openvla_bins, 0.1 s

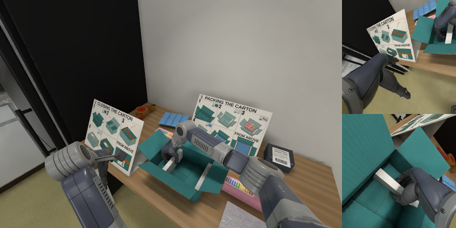R 6 246 759, 23 86 45, -86 -4 51, 35, tips 15 22 125, 21 73 125, 4 72 125, -13 70 122, -28 73 110. L -234 216 536, 0 84 55, 20 54 -82, 96, tips 15 12 123, 21 -106 124, 4 -106 125, -13 -107 122, -28 -104 102. Base. Head -11 33. Camera 685, 0 -84 -55

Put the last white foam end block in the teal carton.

128 128 128 128 128 128 107 128 128 128 128 128 128 128 128 128 128 128 128 128 128 128 128 128 128 128 128 128 255 128 128 128 128 128 128 128 128 128 128 128 128 128 128 128 128 128 128 128 128
